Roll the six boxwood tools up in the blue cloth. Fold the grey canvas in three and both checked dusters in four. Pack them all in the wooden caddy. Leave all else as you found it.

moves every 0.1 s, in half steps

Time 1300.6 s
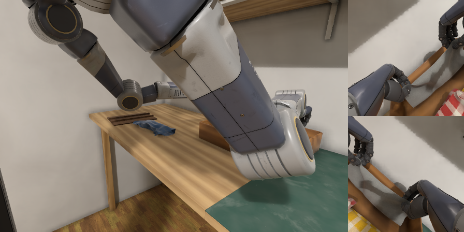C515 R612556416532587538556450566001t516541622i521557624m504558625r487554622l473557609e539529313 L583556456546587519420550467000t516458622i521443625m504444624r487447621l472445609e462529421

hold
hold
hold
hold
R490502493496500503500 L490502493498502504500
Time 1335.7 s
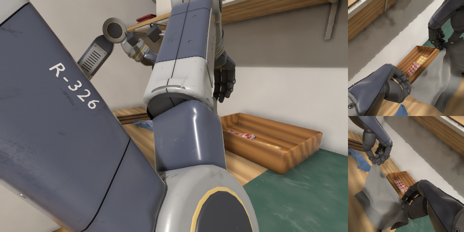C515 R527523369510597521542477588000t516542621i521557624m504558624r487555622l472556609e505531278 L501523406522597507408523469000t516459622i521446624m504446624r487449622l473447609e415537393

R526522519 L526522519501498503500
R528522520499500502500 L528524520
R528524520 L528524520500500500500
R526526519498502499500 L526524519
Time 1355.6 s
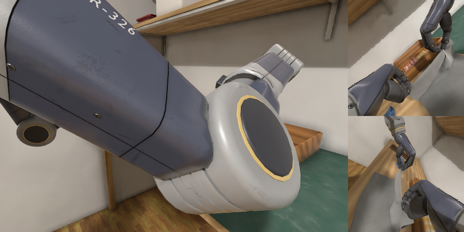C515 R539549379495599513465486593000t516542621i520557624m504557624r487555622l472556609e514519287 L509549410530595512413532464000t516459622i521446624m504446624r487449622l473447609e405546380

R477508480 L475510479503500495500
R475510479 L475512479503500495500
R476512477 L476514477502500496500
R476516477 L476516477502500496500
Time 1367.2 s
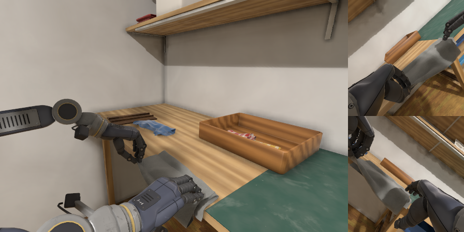C515 R506577335544577546553436555085t515497625i521596625m504597625r487597622l472596606e409534256 L475573382528595511412531464000t516459622i521446624m504446624r487449622l473447609e373542326

hold
hold
R505500509
R513504515
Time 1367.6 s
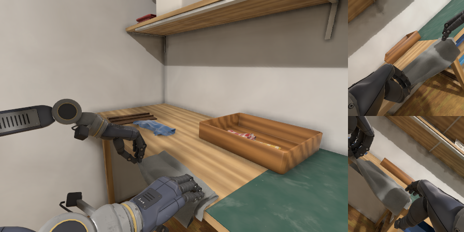C515 R506577337544577547553436555085t515497625i521596625m504597625r487597622l472596606e410534256 L475573382528595511412531464000t516459622i521446624m504446624r487449622l473447609e373542326

R516506517
R516506517
R510510512
R506512505
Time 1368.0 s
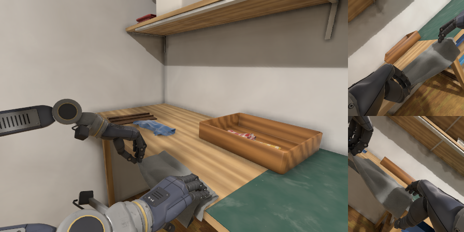C515 R510579340544577547553436555085t515497625i521596625m504597625r487597622l472596606e414538257 L475573382528595511412531464000t516459622i521446624m504446624r487449622l473447609e373542326

R504516502
R502518501
R502514501
R504508502
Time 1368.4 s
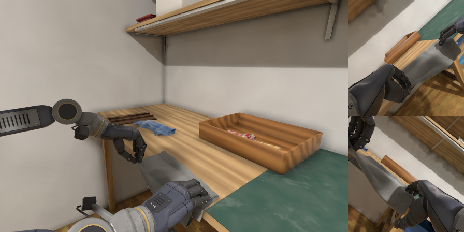C515 R510583340544577547553436555085t515497625i521596625m504597625r487597622l472596606e414538260 L475573382528595511412531464000t516459622i521446624m504446624r487449622l473447609e373542326

R508502506
R511500510
R512500512
R512500512
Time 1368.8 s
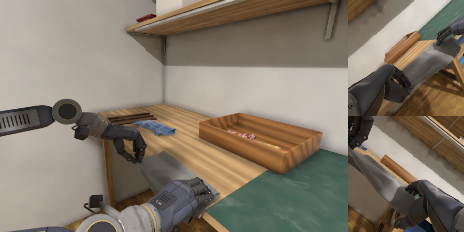C515 R513583343544577547553436555085t515497625i521596625m504597625r487597622l472596606e417540261 L475573382528595511412531464000t516459622i521446624m504446624r487449622l473447609e373542326

R512500512
R512500512
R514500513
R514500513
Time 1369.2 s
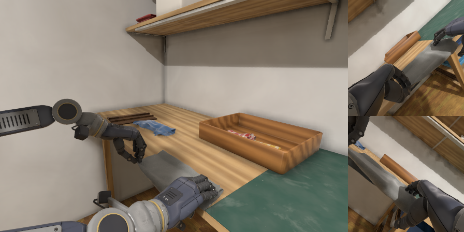C515 R516583346544577547553436555085t515497625i521597625m504597625r487597622l472596606e421542261 L475573382528595511412531464000t516459622i521446624m504446624r487449622l473447609e373542326

R512498512
R508500511
R504498506
R502494501
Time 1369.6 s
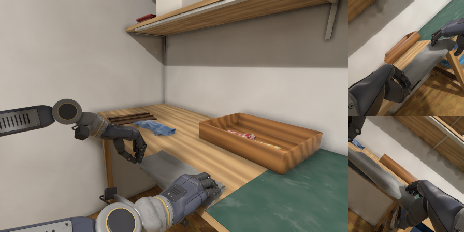C515 R518583347544577547553436555085t515497625i521597625m504597625r487597622l472596606e424544261 L475573382528595511412531464000t516459622i521446624m504446624r487449622l473447609e373542326

R499486497
R496480498
R496480498e522502464
R498480499e527502462
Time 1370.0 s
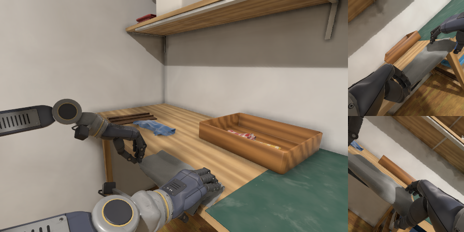C515 R517580347544577546553436555085t515497625i521597625m504597625r487597622l472596606e427544256 L475573382528595511412531464000t516459622i521446624m504446624r487449622l473447609e373542326

R500486500e518502477
hold
hold
hold
R503502504t501501500i500499500m500499500r500494500l500497501
